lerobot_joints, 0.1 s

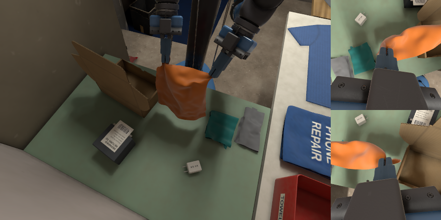R joints -32 24 104 -6 -93 9, 584 75 303, 53 21 -82, 36 -93 0, 2. L joints 11 14 119 18 -102 -26, 576 241 305, 54 -21 -81, -40 -92 -3, 2. Torso joints 773. Base. Camera 944 262 702, -41 -23 -88, -44 90 -2
{"right_j1.pos": -32.4, "right_j2.pos": 24.0, "right_j3.pos": 103.9, "right_j4.pos": -6.3, "right_j5.pos": -93.5, "right_j6.pos": 8.8, "right_grip.pos": 2, "left_j1.pos": 10.9, "left_j2.pos": 14.4, "left_j3.pos": 119.4, "left_j4.pos": 18.5, "left_j5.pos": -101.8, "left_j6.pos": -25.7, "left_grip.pos": 2, "t1.pos": 772.6, "forward.pos": 0.0, "left.pos": 0.0, "turn_left.pos": 0.0}

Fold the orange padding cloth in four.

{"right_j1.pos": -33.7, "right_j2.pos": 21.3, "right_j3.pos": 108.2, "right_j4.pos": -6.4, "right_j5.pos": -95.1, "right_j6.pos": 8.8, "right_grip.pos": 4, "left_j1.pos": 12.3, "left_j2.pos": 11.2, "left_j3.pos": 123.2, "left_j4.pos": 20.6, "left_j5.pos": -103.0, "left_j6.pos": -30.9, "left_grip.pos": 0, "t1.pos": 772.6, "forward.pos": -0.1, "left.pos": -0.2, "turn_left.pos": 0.0}
